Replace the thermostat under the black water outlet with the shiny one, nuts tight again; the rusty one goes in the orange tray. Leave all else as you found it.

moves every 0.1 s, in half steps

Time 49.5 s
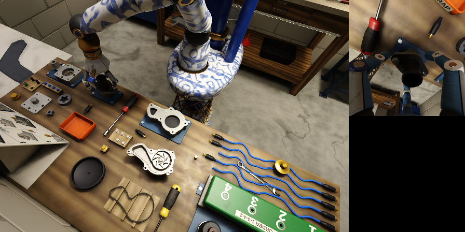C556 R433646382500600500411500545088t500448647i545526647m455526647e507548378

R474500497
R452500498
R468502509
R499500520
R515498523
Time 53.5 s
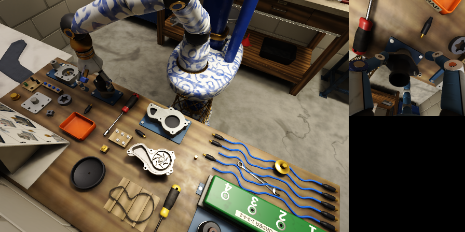C556 R427646383500600500411500545087t500448647i545526647m455526647e502550378

R515498523
R513500525
R505500528
R497498526t500506500
R501498524t500508500
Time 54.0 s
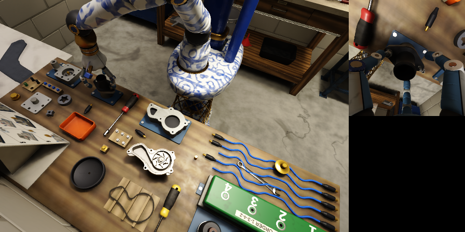C556 R430646387500600500411500546092t500441646i545526647m455526647e502548380

R511498517t500510500
R519500483t500509500
R518500449t500501500
R488500453t500498500
R459500480t500497500
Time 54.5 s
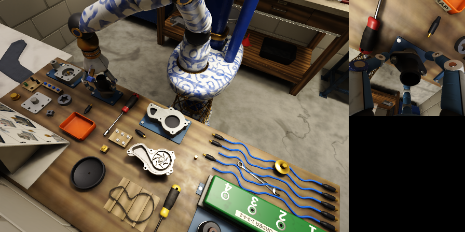C556 R431646382500600500411500545087t500449646i545526647m455526647e505548379

R470500507
R499500520
R515498523
R513500525e508494502
R505498526
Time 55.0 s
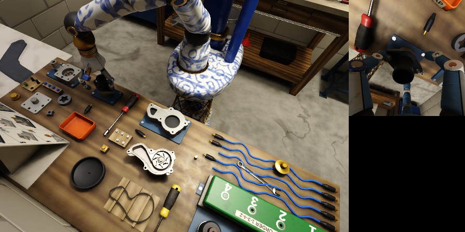C556 R429646385500600499411500546092t500442646i545526647m455526647e503549379

R497498524t500507500
R501500524t500509500
R511500519t500511500
R519498483t500509500
R518498449t500501500
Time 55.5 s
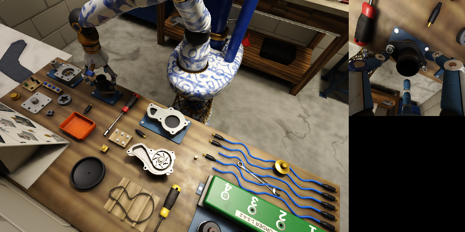C556 R432646388500600499411500545086t500451646i545526647m455526647e504547380

R488500455t500497500
R459500480
R470500507
R499500520
R513498523
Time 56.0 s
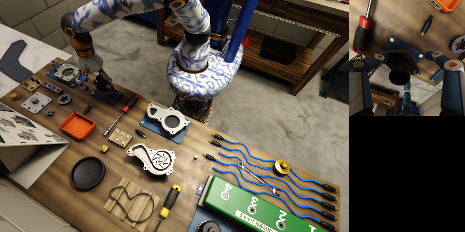C556 R428646383500600499411500546088t500448646i545526647m455526647e502549378

R513500525
R505498528
R497498526t500506501
R501500524t500509501
R511500517t500511501
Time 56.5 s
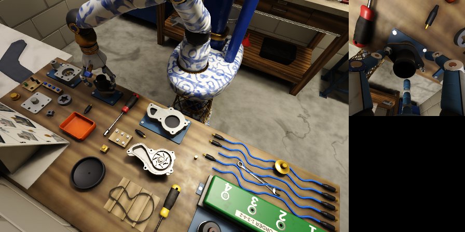C556 R430646389500600499411500546091t500443647i545526647m455526647e502547381

R519498483t500510500
R522498451t500501500e527506481
R516500457t500498500
Rt500497500
hold
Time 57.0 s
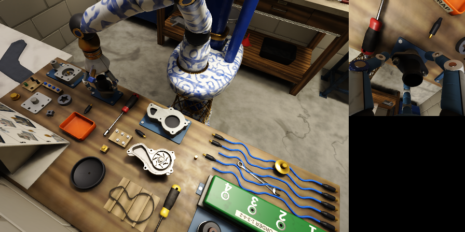C556 R434646382500600500411500545087t500449647i545526647m455526647e507548378

hold
R472500497
R450500498
R468500509
R499498520
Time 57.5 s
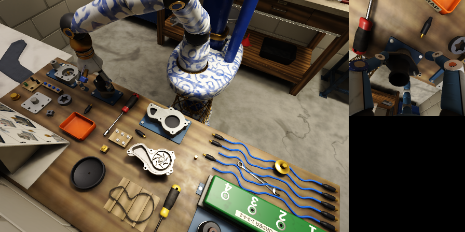C556 R427646383501600500411501545087t500448647i545526647m455526647e501550378

R515498523
R513500525
R505498528
R497498526t500506500
R501498524t500509500
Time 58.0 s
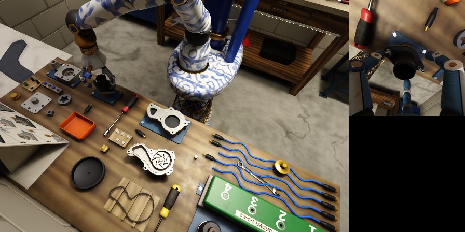C556 R430646387500600499411501546093t500440647i545526647m455526647e502548380

R511498519t500511499
R521500483t500510499
R518500449t500502500
R488500455t500498501
R459500480t500497501
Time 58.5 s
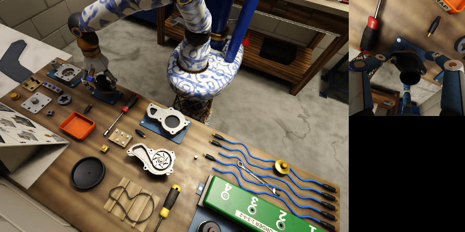C556 R431646382500600500411500545086t500450646i545526647m455526647e505548379

R470500507
R499500520e498500500
R513498523e508494502
R513500525e506492506
R505498528
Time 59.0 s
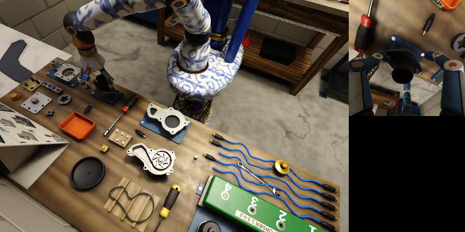C556 R429646384500600499411500546091t500443647i545526647m455526647e503549379

R499498526t500507500
R501500524t500509500
R511500519t500511499
R519498483t500510499
R518498449t500502500
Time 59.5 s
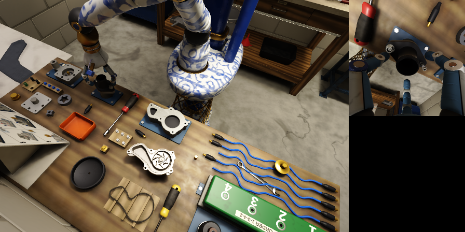C556 R431646388500600499411500545086t500451646i545526647m455526647e504547380

R488500455t500498501
R459500480t500497501
R470500507
R499500520
R513498523
